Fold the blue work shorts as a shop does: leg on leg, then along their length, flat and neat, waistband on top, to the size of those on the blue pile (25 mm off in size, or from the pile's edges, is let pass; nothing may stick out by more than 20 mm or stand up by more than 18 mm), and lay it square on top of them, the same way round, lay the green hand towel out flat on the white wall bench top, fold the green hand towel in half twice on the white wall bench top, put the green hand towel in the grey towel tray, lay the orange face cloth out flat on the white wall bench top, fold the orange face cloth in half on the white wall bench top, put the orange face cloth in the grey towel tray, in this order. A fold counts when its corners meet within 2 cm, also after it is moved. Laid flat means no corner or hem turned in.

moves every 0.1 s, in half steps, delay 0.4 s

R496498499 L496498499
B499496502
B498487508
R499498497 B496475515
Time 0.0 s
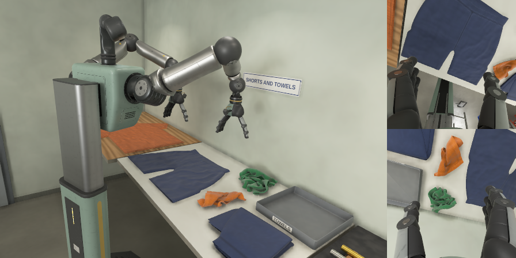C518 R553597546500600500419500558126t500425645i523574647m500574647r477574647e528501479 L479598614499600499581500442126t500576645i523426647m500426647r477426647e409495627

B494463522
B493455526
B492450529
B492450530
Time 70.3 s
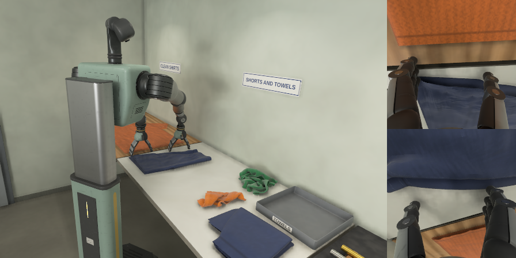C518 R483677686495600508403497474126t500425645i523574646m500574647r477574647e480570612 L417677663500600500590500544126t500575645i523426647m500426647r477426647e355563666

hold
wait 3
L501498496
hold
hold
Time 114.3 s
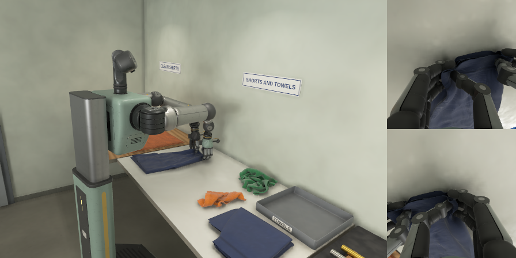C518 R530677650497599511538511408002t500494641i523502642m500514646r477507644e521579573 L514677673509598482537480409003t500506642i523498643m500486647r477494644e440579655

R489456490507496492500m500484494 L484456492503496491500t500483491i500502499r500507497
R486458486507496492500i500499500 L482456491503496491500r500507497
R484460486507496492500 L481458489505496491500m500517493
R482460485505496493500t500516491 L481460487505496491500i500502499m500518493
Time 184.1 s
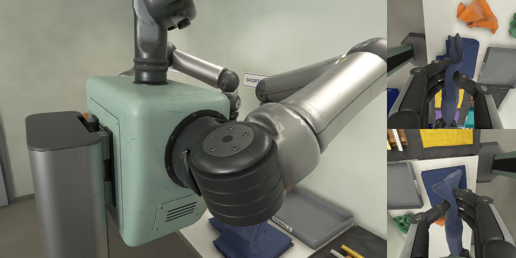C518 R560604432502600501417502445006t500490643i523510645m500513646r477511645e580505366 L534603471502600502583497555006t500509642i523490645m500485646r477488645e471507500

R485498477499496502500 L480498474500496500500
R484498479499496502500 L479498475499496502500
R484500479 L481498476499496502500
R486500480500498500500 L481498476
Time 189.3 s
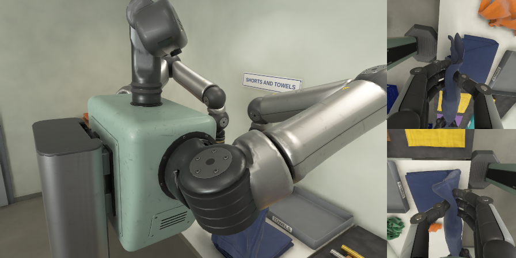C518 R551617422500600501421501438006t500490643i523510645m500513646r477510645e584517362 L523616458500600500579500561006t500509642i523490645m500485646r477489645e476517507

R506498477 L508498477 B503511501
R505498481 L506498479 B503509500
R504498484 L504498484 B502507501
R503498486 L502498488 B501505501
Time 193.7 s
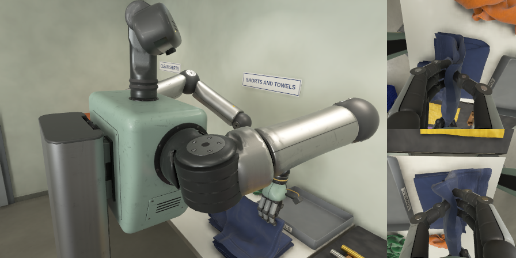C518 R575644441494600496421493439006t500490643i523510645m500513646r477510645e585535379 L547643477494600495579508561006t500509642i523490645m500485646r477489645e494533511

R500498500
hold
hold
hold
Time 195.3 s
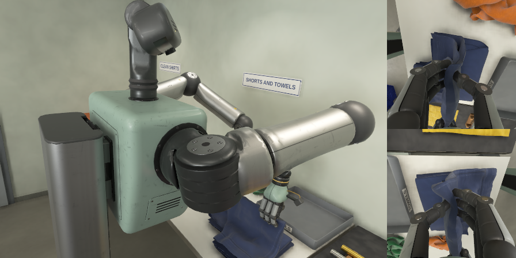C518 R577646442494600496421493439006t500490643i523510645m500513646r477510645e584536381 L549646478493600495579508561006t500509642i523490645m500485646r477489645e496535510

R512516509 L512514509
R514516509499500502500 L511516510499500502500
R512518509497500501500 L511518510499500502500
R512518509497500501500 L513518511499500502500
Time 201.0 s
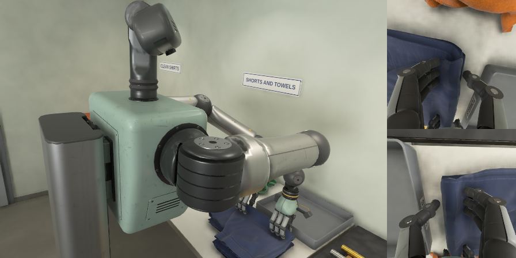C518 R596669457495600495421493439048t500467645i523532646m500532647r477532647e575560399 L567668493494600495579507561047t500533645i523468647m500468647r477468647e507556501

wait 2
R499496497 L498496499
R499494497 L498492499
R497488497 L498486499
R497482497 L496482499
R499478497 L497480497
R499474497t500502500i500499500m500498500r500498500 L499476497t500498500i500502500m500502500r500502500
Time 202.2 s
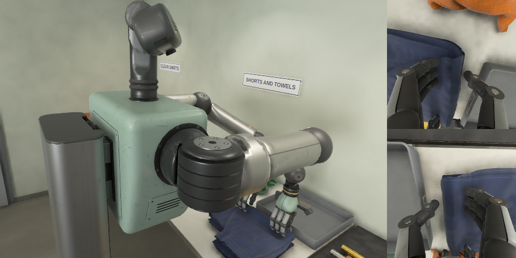C518 R596664457495600496421493439049t500466645i523533646m500533647r477533647e576556398 L567664493495600495579507561049t500534645i523468647m500467647r477467647e506553502

R506498496504500495500t500505499i500498500m500498500r500498500 L501496504504500495500t500494498i500503499m500502499r500503499
R510498495505500493500t500501500i500499500m500499500r500499500 L501498509505500493500t500498500i500502500m500501500r500502500
R512498496506500494500t500502500i500498500m500498500r500498500 L500500511505500493500t500496500i500505500m500505500r500505500
R512498496506500494500t500503499i500498499m500497499r500498499 L502498511505500493500i500505500m500504500
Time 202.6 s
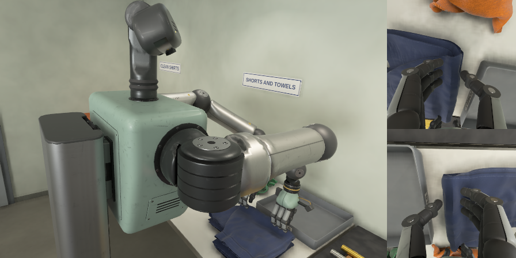C518 R596661457496600497421495439029t500475645i523523646m500522647r477523647e578554396 L567661493496600497579505562030t500525645i523477647m500477647r477477647e506551503

R510498495505500493500t500509497i500495499m500495499r500495499 L501498509506500494500t500499500i500501500m500500501r500501500
R506498496505500493500t500502500i500498500m500499500r500498500 L500500506506500494500t500493498i500504499m500503499r500503499
R503504497t500503500i500499500m500499500r500499500 L499504502t500499500i500501500m500501500r500501500
R501510496t500506498i500497499m500496499r500496499 L498508499501500498500t500498500r500501500
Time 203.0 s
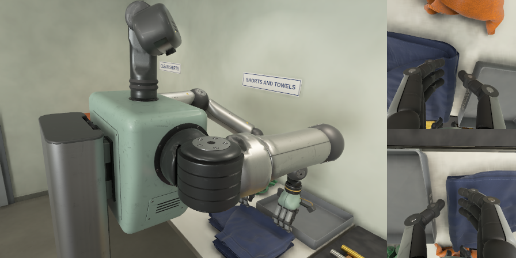C518 R599661456500600500421500439024t500478645i523521646m500520647r477521647e579553393 L568661495500600500579500562025t500522645i523479647m500479646r477479647e504551504

R497516497t500499500i500501500m500501500r500501500 L498514499t500495498i500503499m500503499r500503499
R496518499t500497502i500500501m500501501r500500501 L498518499t500501500i500500501m500501500r500500501
R498518499t500496502m500502501 L498516499i500499500
R499514497 L498514499r500499501
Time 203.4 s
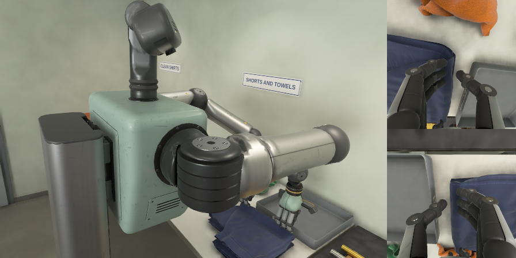C518 R601662456504600503421505439018t500482644i523518646m500518646r477518646e581553391 L569662497504600503579495561020t500518644i523482646m500481646r477482646e503551506

R499510497t500499500 L498510499t500502501
R499506497
L499500497
hold
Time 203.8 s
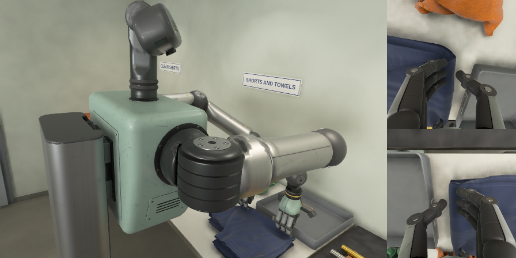C518 R601666456504600503421505439019t500481645i523518647m500518647r477518647e580556391 L569666497504600503579495562019t500518644i523482647m500482646r477482647e503553505

hold
Li500501500
hold
hold
R499502497 L496500499
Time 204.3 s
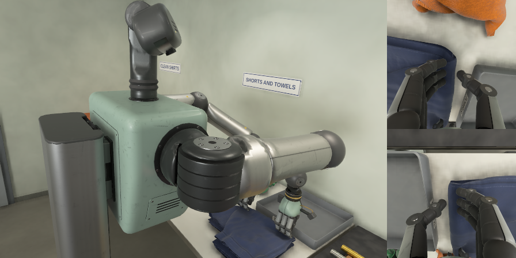C518 R601668456504600503421505439019t500481645i523518647m500518647r477518647e580557392 L569667497504600503579495562020t500520645i523482646m500482646r477482647e504554505

R499504497 L498504499
R496504499 L498506499
R498504499 L498504499
R499504497 L498504499
R497502497r500501500 L499504497
R497502497 L499504497
R499502497 L498506499r500499499
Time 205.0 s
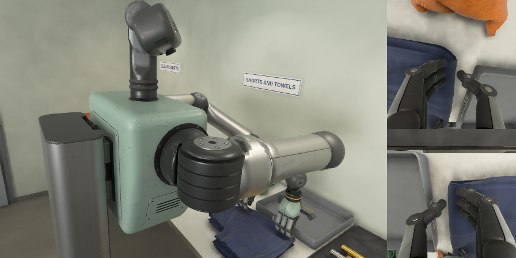C518 R601668456504600503421505439019t500481645i523518647m500518647r477518647e580558392 L569668497504600503579495562020t500520645i523482646m500482646r477482647e504555505

R498502499
R498502499 L498504499m500499501r500499500
R499502497
R499502497m500501500r500502500
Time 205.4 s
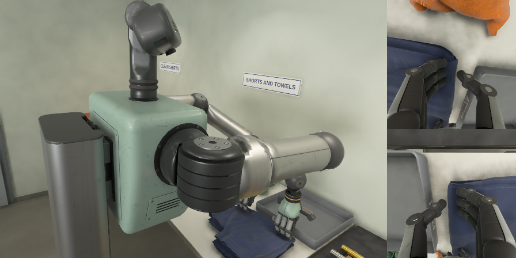C518 R601669456504600503421505439019t500481645i523518647m500518647r477517646e580558392 L569669497504600503579495562020t500520645i523482646m500482646r477482647e504556504

R499502497 L496502499r500499501
R498502499 L496504499
R498504499
Rr500502501
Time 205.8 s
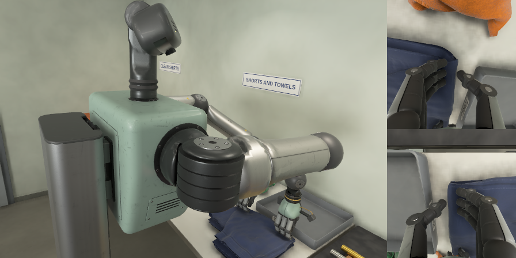C518 R601670456504600503421505439019t500481645i523518647m500518647r477517646e580559392 L569670497504600503579495562020t500520645i523482646m500482647r477482646e504556504

L498502499r500498501
hold
hold
Rr500502501
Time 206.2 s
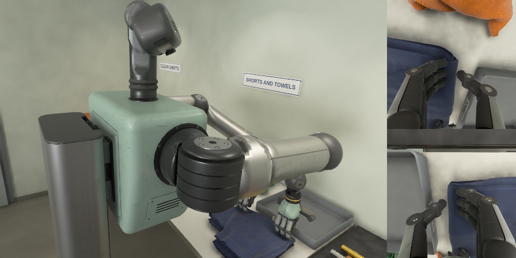C518 R601670456504600503421505439019t500481645i523518647m500518646r477518646e579559393 L569671497504600503579495562020t500520645i523482646m500482647r477483646e504557504

hold
R497500497
Rm500501501 Lm500498500r500498501
R499498497 L499498497
R499494497r500502502 L499496497r500498501
R499490497 L496492499r500498502
R499486497m500501500r500502501 L496488499
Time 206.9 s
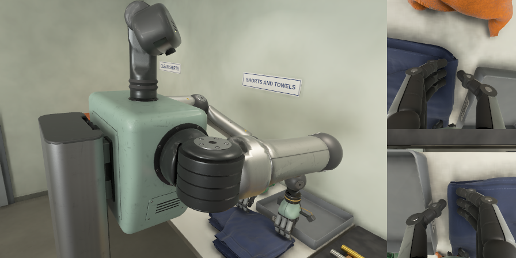C518 R601670456504600503421505439019t500481645i523518647m500518646r477518646e579559393 L569671497504600503579495562020t500520645i523482646m500482647r477482646e504557504

R497482497t500497500i500502500m500503500r500504500 L497484497t500503500i500497500m500496501r500495501
R497480497t500494500i500506500m500506500r500507500 L497480497t500506500i500493500m500494500r500491500
R497478497t500491500i500509500m500508500r500508499 L497478497t500509500i500490500m500492500r500489499
R495476496t500489500i500511500m500510499r500509499 L497476497t500511500i500489500m500490500r500490499
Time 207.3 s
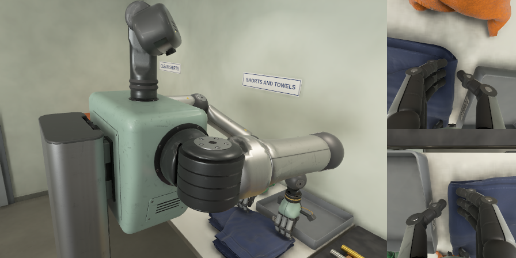C518 R601669456504600503421505439020t500481645i523518647m500518647r477519648e580558392 L569670497504600503579495562021t500520645i523482646m500481646r477481647e504556504

R495474496t500488500i500512500m500511499r500510499 L495476496t500512500i500488500m500489500r500491499
R495474496t500488500i500512500m500512500r500511500 L495474496t500513500i500488500m500488500r500490499
R493476495t500487500i500512500m500512500r500512500 L493476495t500513500i500488500m500488500r500489500
R492476493500502500500t500487500i500512500m500512500r500512500 L493476495500502500500t500513500i500488500m500488500r500489500
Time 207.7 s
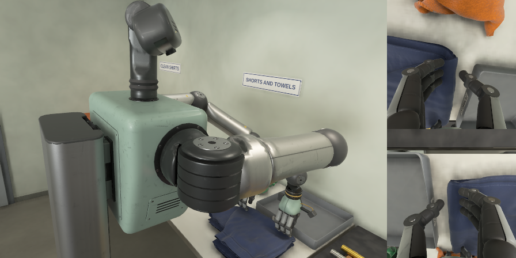C518 R600665456504600503421505439032t500475645i523524647m500525647r477526647e581556391 L568666497504600503579495561033t500526645i523475646m500475647r477472647e503554505

R492478493t500487500i500512500m500512500r500512500 L491478495t500513500i500488500m500488500r500489500
R492480493500502500500t500487500i500512500m500512500r500512500 L491478495t500513500i500488500m500488500r500488500
R488480491t500487500i500512500m500512500r500512500 L491480495499502502500t500513500i500488500m500488500r500488500
R488478491499502502500t500488500i500511500m500511500r500511500 L489480494t500511500i500490500m500490500r500489500
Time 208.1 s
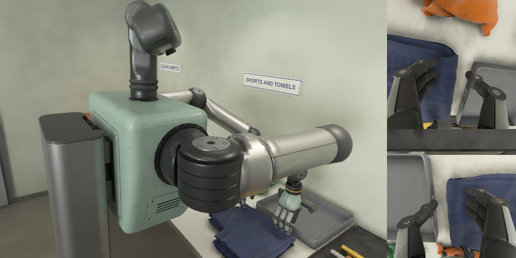C518 R599659455504600503421505439063t500459645i523540647m500540647r477540647e582551389 L567660496504600503579495561064t500541645i523460647m500460647r477459647e501550507

R489478490 L488478491i500493500
R485478488 L486478491500502500500
R483480488500502500500 L484480492
R483480488 L484482492499502502500
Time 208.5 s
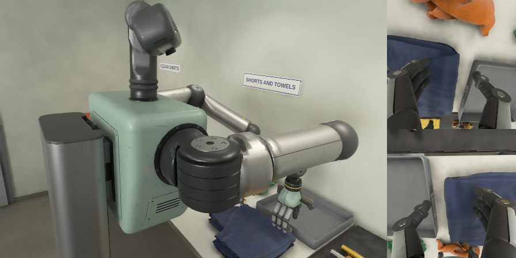C518 R597655454504600503420504440091t500445645i523554647m500554647r477554647e583548387 L566656495503600503580496560092t500555645i523446647m500445647r477445647e500547508

R483482488499502502500 L484482492
R483482488 L483482489
R482482485 L481482489500502500500
R480482484500502500500 L478482490499502502500
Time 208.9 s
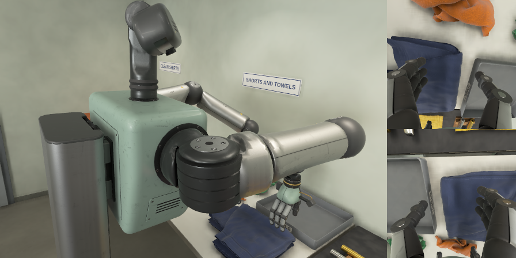C518 R595651452503600503419504441098t500441645i523558647m500558647r477558647e584546384 L563652494503600503580496559098t500558645i523442647m500443647r477442647e498544510

R478484484 L478482490497502501500
R476484483497502501500 L479482488
R476484483 L477484487499502502500
R477486481 L477486487
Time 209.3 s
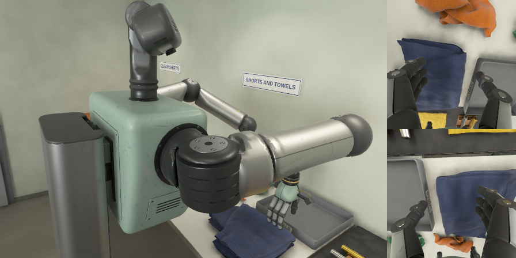C518 R591647449503600502419503442099t500441645i523558647m500558647r477558647e586543380 L559648492502600503581497558099t500559645i523442647m500443647r477442647e495541512

R475488480500502500500 L475488487e492490504
R473488480 L473488486500502500500e490488505
R473488480499502502500 L473488486
R471490479 L473488486499502502500
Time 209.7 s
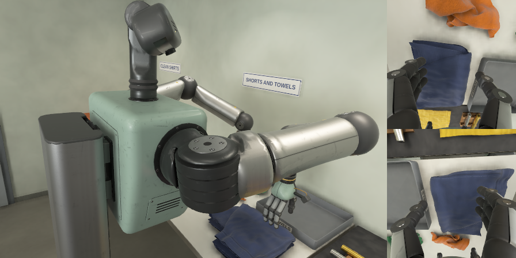C518 R586644445502600501418502443099t500441645i523558647m500558647r477558647e587541377 L554645490502600502582498557099t500559645i523442647m500443647r477442647e492539514

R471492479e501490492 L473490486
R473494480 L473492486499502502500
R475494480499502502500 L472492488
R478494484 L476494489
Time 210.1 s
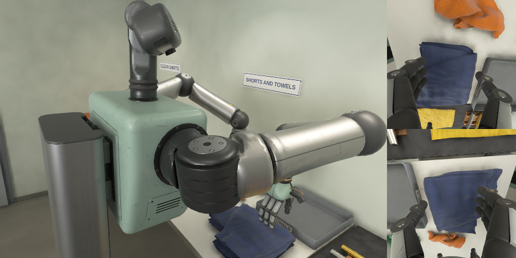C518 R581642442502600501417502444099t500441645i523558647m500558647r477558647e587540375 L549643487501600502583498556099t500559645i523442647m500443647r477442647e489537515

R480496484 L479496488
R482498485 L483496489497502501500
R483498488 L486496491
R486498491500502500500 L488496493
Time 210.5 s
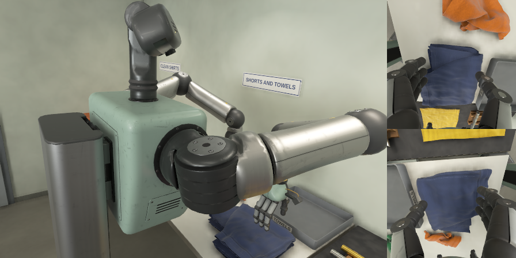C518 R575641438501600501417501445099t500441645i523558647m500558647r477558647e588538372 L544641485501600501583499555099t500559645i523442647m500443647r477442647e486536517

R490498492 L489498494
L493498495
R495500496 L495498496
hold
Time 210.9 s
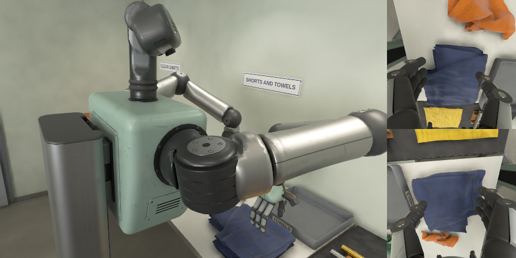C518 R571640435501600501416501445099t500441645i523558647m500558647r477558647e589538370 L540640483500600500584500554099t500559645i523442647m500443647r477442647e484536518

hold
hold
hold
hold
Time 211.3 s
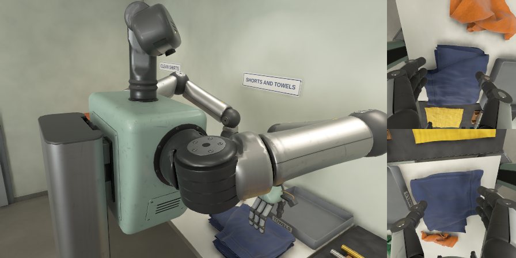C518 R571640434501600501416501446099t500441645i523558647m500558647r477558647e589538370 L539640483500600500584500554099t500559645i523442647m500443647r477442647e484536518

R498498499
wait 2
Rt500502500 L496500499t500499500
R497500497t500505500i500497500m500497500r500497500 L496502499t500495500i500504500m500503500r500503500
R494504494500498500500t500508500i500494500m500493500r500494500 L496504499t500492500i500507500m500506500r500507500
R493506491t500511500i500491500m500490500r500490500 L495506496t500489500i500510500m500509500r500510500
R491508490i500489500m500489500r500489500 L493510495501498498500i500511500m500511500r500511500
R490510488500498500500t500506500i500489500m500489500r500489500 L492512497t500494500i500511500m500511500r500511500
R488514485t500505500i500489500m500488500r500489500 L491516497501498498500t500496500i500512500m500511500r500511500
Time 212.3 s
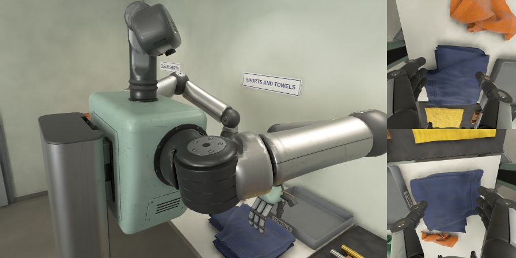C518 R570640434501600501416501446097t500442645i523557647m500557647r477557647e589539370 L539641483500600500584500554097t500558645i523443647m500443647r477442647e484536518

R486516484501498498500t500505500i500489500m500488500r500489500 L491518497503496499500t500495500i500512500m500511500r500511500
R488518487501496498500t500507500i500489500m500488500r500489500 L491518497t500493500i500512500m500511500r500512500
R488520487t500508500i500488500m500488500r500488500 L491520495500498500500t500492500i500512500m500512500r500512500
R490520488500496500500t500509500i500488500m500488500r500488500 L491522497500498500500t500491500i500512500m500512500r500512500e504510499
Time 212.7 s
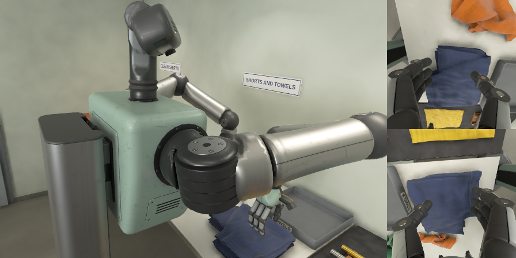C518 R568643432501600501417501444074t500452645i523544647m500544647r477544647e589540369 L538644482501600500583499555074t500548645i523456647m500456647r477456647e483538519

R490520488t500510500i500488500m500493500r500488500 L492522497501496498500t500490500i500507500m500512500r500511500e504508499
R490520488500498500500t500511500i500494500m500495500r500494500 L495522496t500489500i500505500m500506500r500506500
R491522490501496498500t500512500i500495500m500496500r500495500 L492522497500498500500t500488500i500504500m500504500r500504500
R493522491i500498500m500499500r500498500 L492522497500496500500i500501500
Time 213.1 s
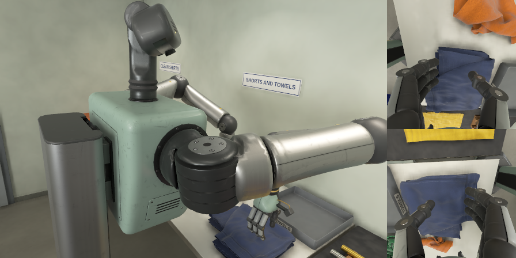C518 R566647430501600501418502443056t500458645i523533647m500531647r477533647e590542368 L536648482501600501582498557058t500543645i523469647m500467647r477468647e484540519

R492522493500498500500t500504499i500496499m500496499r500496499 L496522499501496498500t500496499i500504499m500504499r500504499
R494524494502496501500t500502500i500499500m500499500r500499500 L496524499t500498500i500501500m500501500r500501500
R497522497t500504500m500499500 L496524499501498498500t500496500i500501500
R497522497501498498500t500505499i500498500m500498500r500499500 L499522497t500495499i500501500m500502500r500502500
